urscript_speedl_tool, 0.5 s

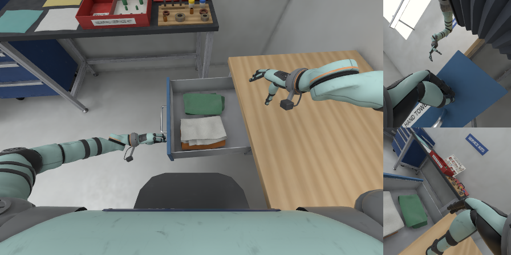R 236 384 325, -7 99 16, -41 -17 90, 81, tips 12 -10 103, 18 89 104, 4 89 106. L -137 641 236, 69 71 15, -69 71 -15, 0, tips 12 -36 104, 18 -43 106, 4 -42 105. Base. Head 0 57. Camera 1347, 0 90 43, 100 0 0

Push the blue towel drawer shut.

speedl(in_tool([0.000, 0.000, 0.000, 0.00, 0.00, 0.00]), a=5) # right
rq_move(0) # right
set_thumb([0.000, 0.000, 0.000]) # right
set_index([0.000, 0.000, 0.000]) # right
set_middle([0.000, 0.000, 0.000]) # right
speedl(in_tool([0.003, -0.021, 0.022, 0.00, 0.00, 0.00]), a=5) # left
rq_move(255) # left
set_thumb([0.000, 0.000, 0.000]) # left
set_index([0.000, 0.000, 0.000]) # left
set_middle([0.000, 0.000, 0.000]) # left
set_base([0.000, 0.000, 0.000])
set_head([0.00, 0.00])
